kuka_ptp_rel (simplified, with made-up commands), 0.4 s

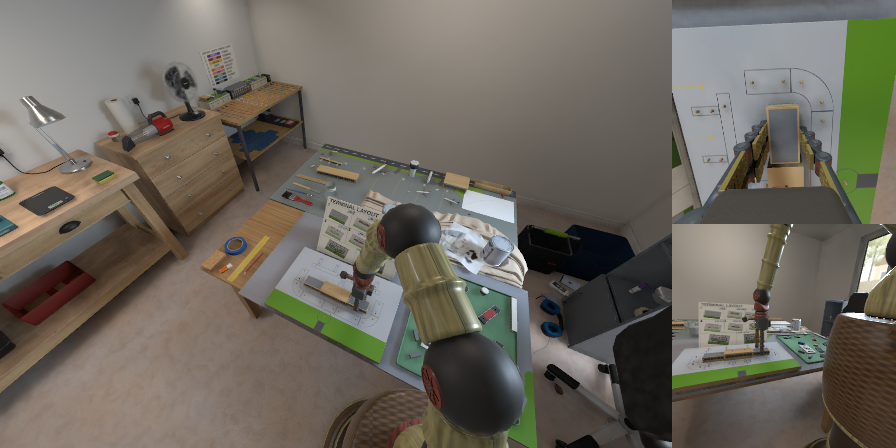R joints -18 30 41 91 1 18 126, 518 157 61, 0 1 -100, -94 33 0, 45. Torso joints 269. Base. Camera 57 204 1052, 67 8 -73, 12 -99 0

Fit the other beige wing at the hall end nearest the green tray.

PTP_REL {A1 0.00, A2 0.10, A3 0.06, A4 -0.04, A5 0.03, A6 -0.10, A7 -0.03}
GRIP(36.1)
